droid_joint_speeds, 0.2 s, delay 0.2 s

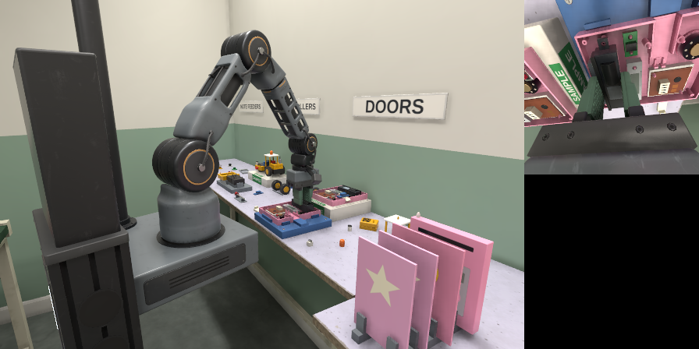R joints -4 31 112 -1 37 107, 481 31 68, 0 -1 -100, -98 22 0, 26. Torso joints 491. Base. Camera -227 -613 385, 62 75 -23, 77 -64 -2

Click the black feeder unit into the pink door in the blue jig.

[0.00, 0.04, 0.01, 0.00, -0.05, 0.00, 0.81, 0.000, 0.000, 0.000, 0.00]
